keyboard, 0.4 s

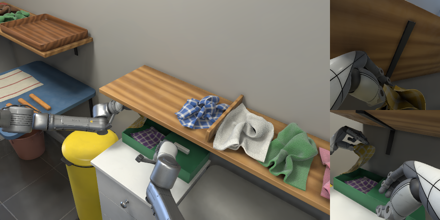R 22 744 693, -27 85 45, 43 -31 85, 24, tips 15 30 134, 26 71 135, 7 71 135, -11 44 71. L -28 665 930, 99 11 5, -12 99 8, 0, tips 17 -41 135, 25 -55 136, 8 -52 136, -11 -46 60. Base. Camera 1637, 4 60 80, 100 -7 0

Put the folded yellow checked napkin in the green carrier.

R> x1 L> d13 f12 s13 i4 e1 j5
